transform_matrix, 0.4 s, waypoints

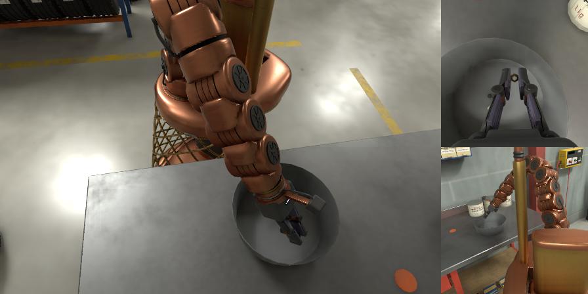R 342 528 93, 2 64 -77, 100 -4 0, 12. Camera 609 479 687, -49 -29 -82, -56 82 4
matrix: 0.027 0.999 0.024 0.342 0.765 -0.036 0.643 0.528 0.644 0.001 -0.765 0.093; gripper: 0.012

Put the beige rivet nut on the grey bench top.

matrix: 0.044 0.998 0.040 0.355 0.764 -0.059 0.642 0.499 0.644 0.002 -0.765 0.128; gripper: 0.009
